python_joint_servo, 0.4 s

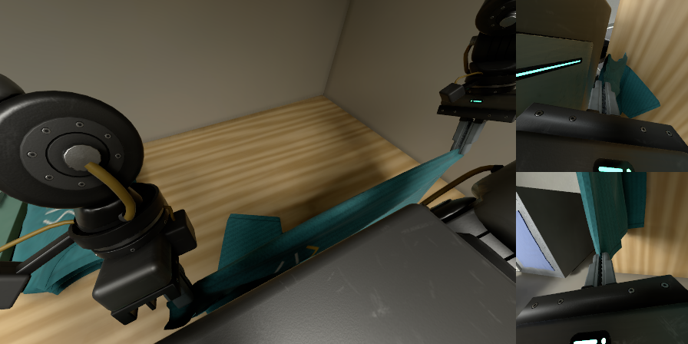R joints 4 140 -25 119 -74 43 11, 199 -581 1051, -37 0 -93, 93 2 -37, 3. L joints 125 10 -80 139 -47 46 -26, 186 46 1050, -37 -1 -93, 93 3 -37, 3. Torso joints 642. Base. Head -25 51. Camera 120 -32 1332, 57 -27 -77, -42 -91 0
right.servo_j([0.064, 2.447, -0.429, 2.069, -1.296, 0.747, 0.193])
right.gripper.move(0.003)
left.servo_j([2.185, 0.177, -1.400, 2.424, -0.827, 0.796, -0.445])
left.gripper.move(0.003)
torso.move(0.642)
base.move(0.000, 0.000, 0.000)
head.move(-0.434, 0.884)

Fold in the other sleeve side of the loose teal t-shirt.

right.servo_j([0.058, 2.446, -0.426, 2.064, -1.296, 0.747, 0.191])
right.gripper.move(0.000)
left.servo_j([2.183, 0.179, -1.402, 2.424, -0.829, 0.798, -0.449])
left.gripper.move(0.000)
